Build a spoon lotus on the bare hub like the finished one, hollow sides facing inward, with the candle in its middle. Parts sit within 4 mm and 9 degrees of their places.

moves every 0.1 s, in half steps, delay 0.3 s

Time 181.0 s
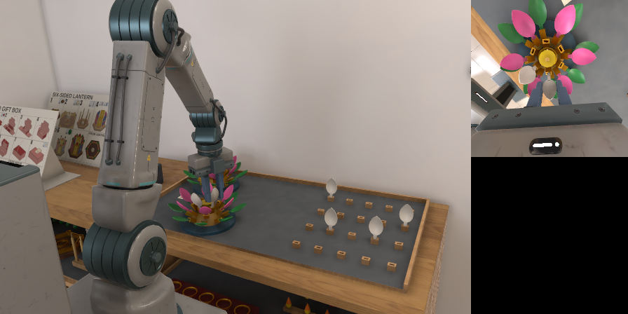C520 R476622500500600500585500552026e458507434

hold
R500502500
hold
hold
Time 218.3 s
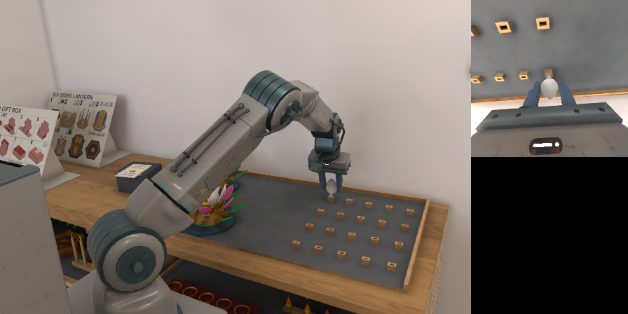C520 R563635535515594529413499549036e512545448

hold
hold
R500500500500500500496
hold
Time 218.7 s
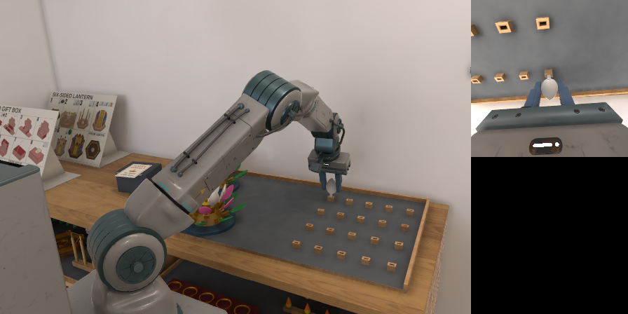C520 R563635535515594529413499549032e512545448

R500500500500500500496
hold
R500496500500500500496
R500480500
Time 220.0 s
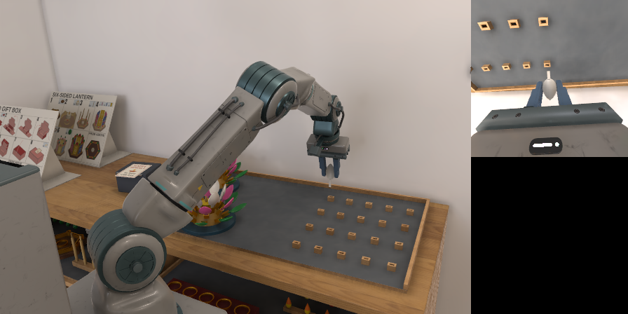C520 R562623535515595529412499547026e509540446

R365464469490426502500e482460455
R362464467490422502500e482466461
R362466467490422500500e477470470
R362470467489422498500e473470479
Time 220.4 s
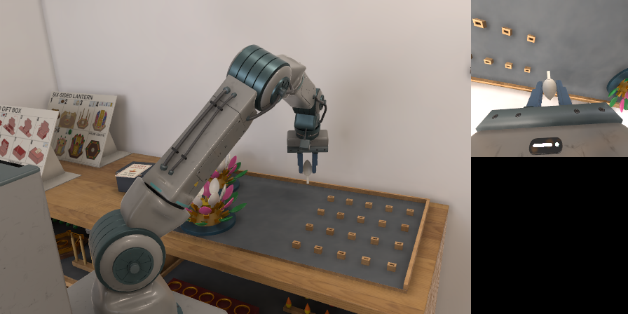C520 R540617531503596528400500509026e505531438

R362472467489424496500e472472485
R364474467491424496500e471476490
R366478467492422493500e470478494
R366486467492422493500e471482500
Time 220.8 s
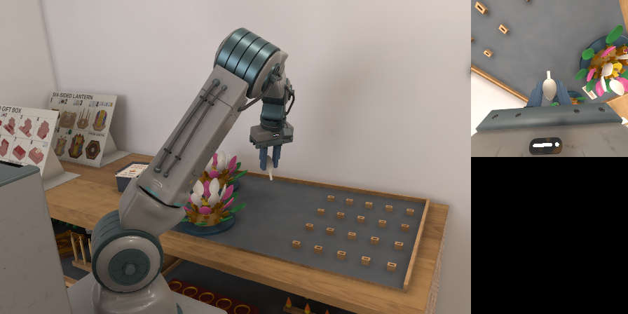C520 R511609524490598519411499454026e500524431

R367504469494424493500e478488511
R373526469496428493500e482498522
R390546474496436493500
R412556480499448494500
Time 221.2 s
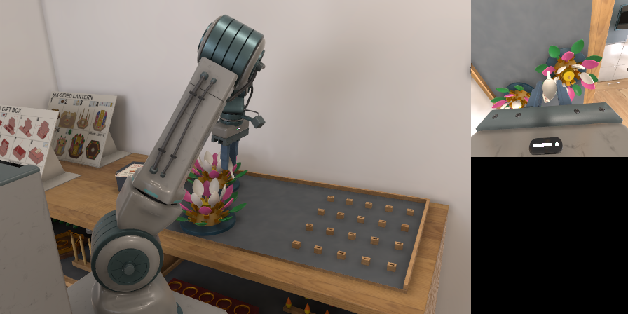C520 R483605517487599507450499414026e494518429

R447548489500466498500
R476532493500484500500
R493518497500494500500
R500510500
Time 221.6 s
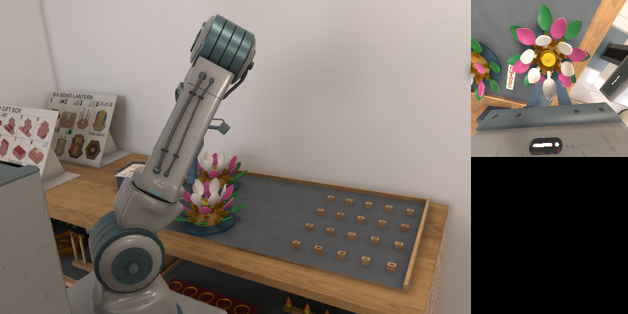C520 R459613511491600499495499400026e491519435

R502506502
hold
R502500500
hold
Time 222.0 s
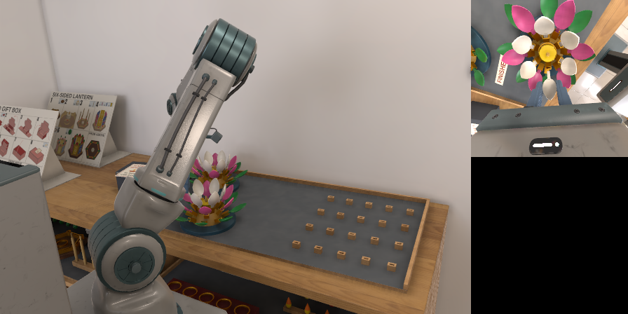C520 R456618510492600498503499400026e491520438

hold
R500500500
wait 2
R500504500498502498500
R502510500
R502512500
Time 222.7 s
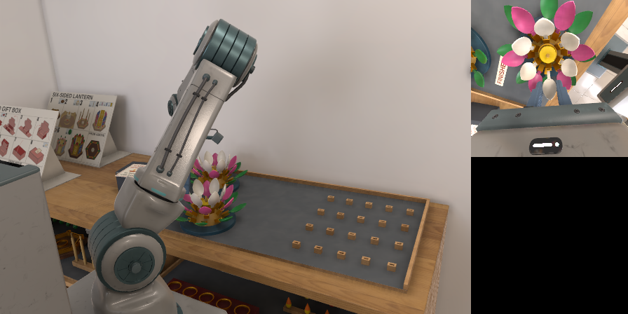C520 R457619510492600499503499400026e491521438

R504512499
R506514499
R508516500
R506514501
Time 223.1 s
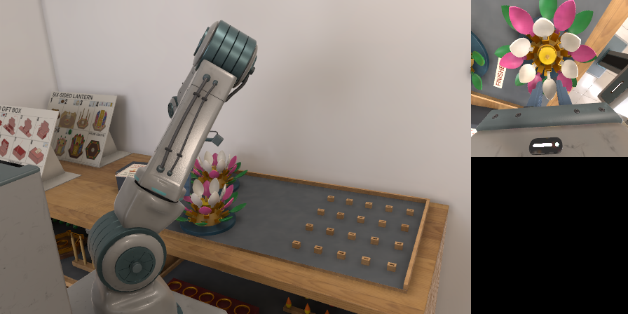C520 R457620510492600498502498400026e492521439

R504512499
hold
R502504500
hold
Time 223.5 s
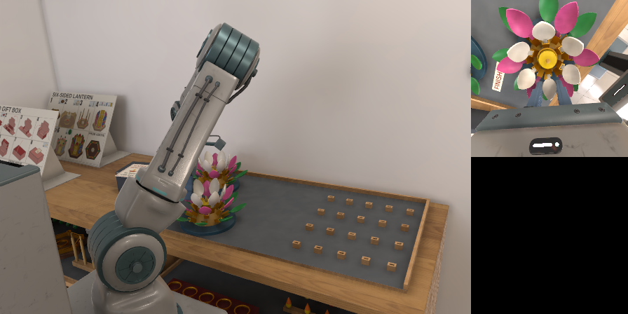C520 R458623510492600498502498400026e493522440

hold
R502502500498500500510
hold
R500502500500500500500
hold
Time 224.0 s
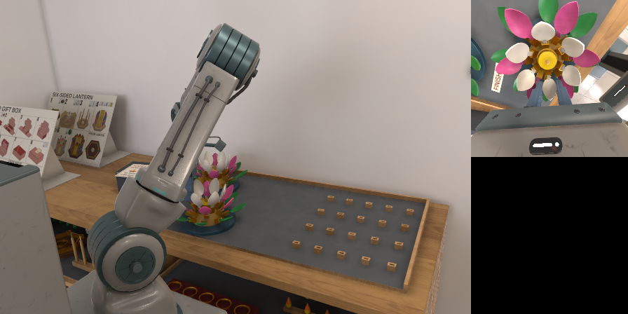C520 R458624510492600497502498400026e493523441

R500498500
hold
hold
hold
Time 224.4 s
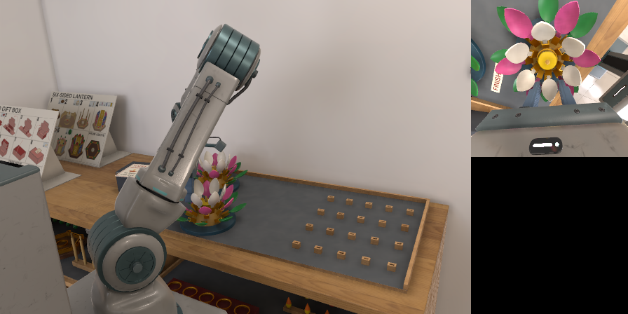C520 R458624510492600497502497400036e493523441

R500480500
R502462500
R504452499
R502456502
R496472503500502500500
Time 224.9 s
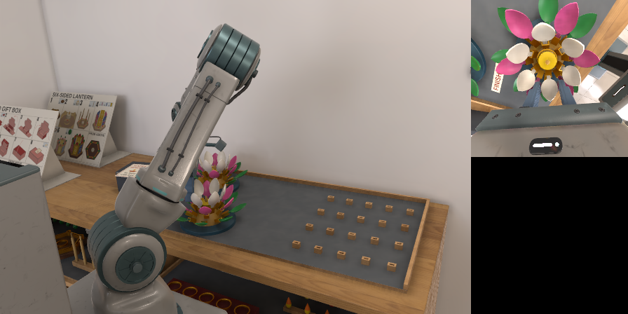C520 R459623510492600497502497400036e493522440

R486486501500508500500
R465486501500522498500
R441478502499534496500
R417468503501546496500
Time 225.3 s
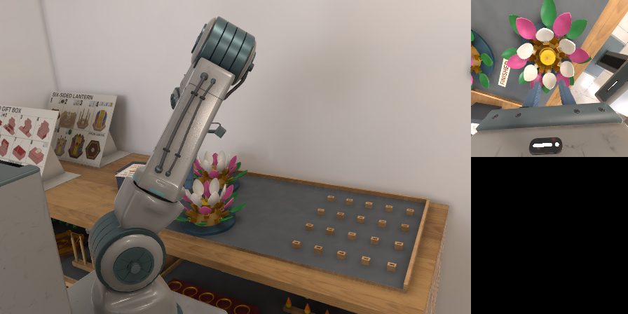C520 R459614511492600497501497400036e491519436

R402464502501554496500e427470505
R398462501499560494500e426476509
R398462503499558494500e429482513
R411466502499552496500
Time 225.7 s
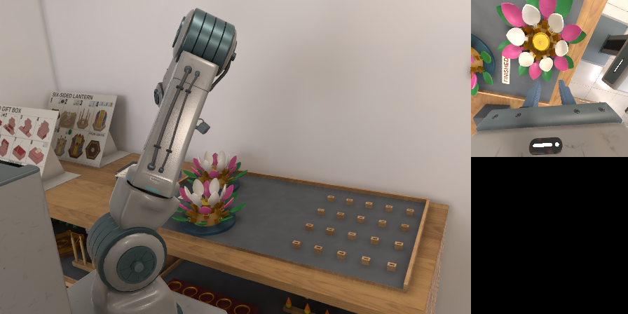C520 R447610511494600499478497402036e481515437

R428472499498542498500
R455482499498528500500
R478492501500514500500
R492496502
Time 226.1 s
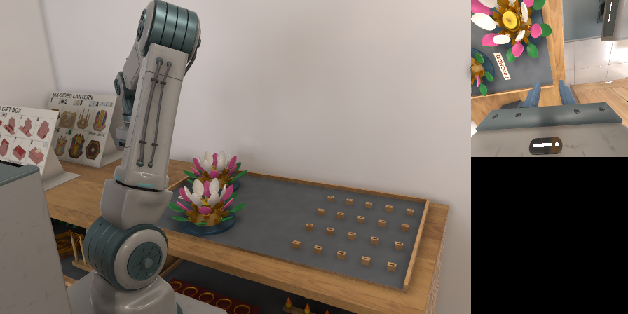C520 R427602511499600499441499419036e466510439

hold
hold
hold
hold
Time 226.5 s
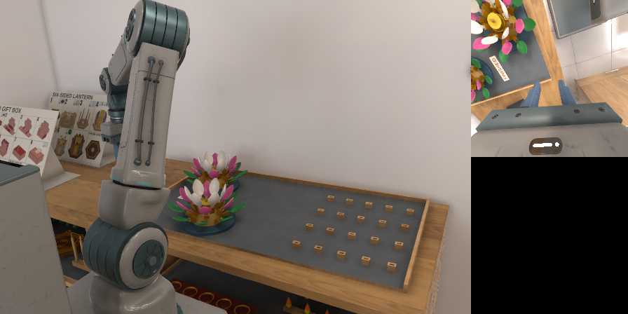C520 R420600511499600499430499428036e462510440

hold
hold
hold
hold
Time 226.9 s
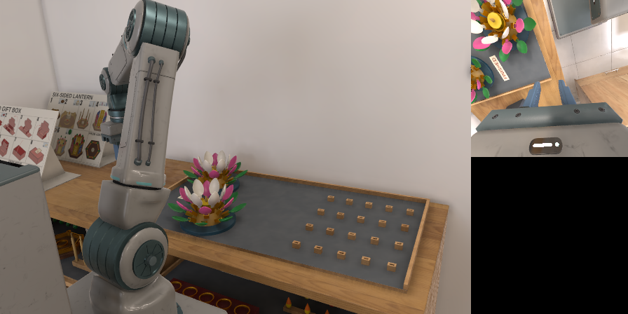C520 R420600512499600499431499428036e462510441

hold
hold
hold
hold
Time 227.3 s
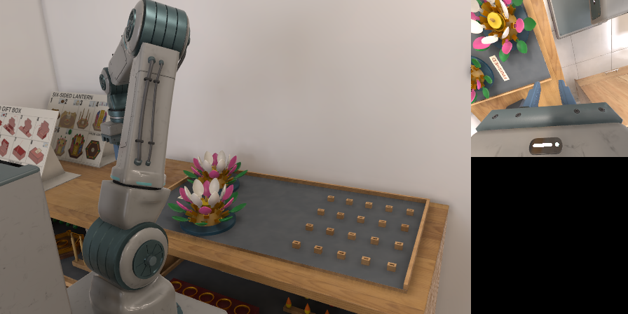C520 R420600512499600499431499428036e462510441

done
